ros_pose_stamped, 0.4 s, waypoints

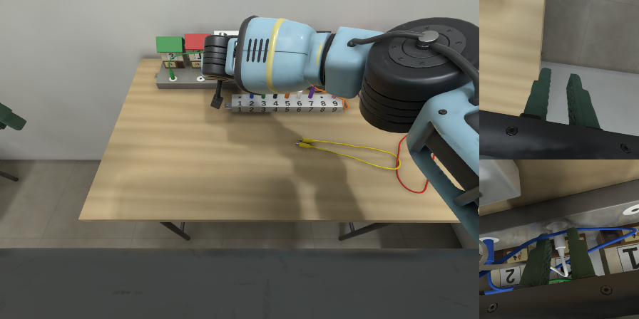R 733 36 48, 71 -1 -70, 1 100 -1, 20. L 435 391 183, 8 0 -100, 8 100 0, 20. Base. Head 0 60. Camera 212 0 444, 50 0 -87, 0 -100 0
right_pose: {position: {x: 0.7327, y: 0.0364, z: 0.0476}, orientation: {x: 0.003, y: 0.923, z: -0.005, w: 0.384}}
right_gripper: {position: 0.0198}
left_pose: {position: {x: 0.4354, y: 0.3908, z: 0.1833}, orientation: {x: 0.042, y: 0.998, z: -0.001, w: 0.041}}
left_gripper: {position: 0.0198}
base: {forward: 0.0000, left: 0.0000, turn_left: 0.000}
head: {pan: 0.001, tilt: 1.052}

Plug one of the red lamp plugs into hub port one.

right_pose: {position: {x: 0.7097, y: 0.0369, z: 0.0684}, orientation: {x: 0.003, y: 0.923, z: -0.005, w: 0.384}}
left_pose: {position: {x: 0.4354, y: 0.3908, z: 0.1830}, orientation: {x: 0.042, y: 0.998, z: -0.001, w: 0.040}}
base: {forward: 0.0000, left: -0.0001, turn_left: 0.000}
head: {pan: -0.002, tilt: 1.051}
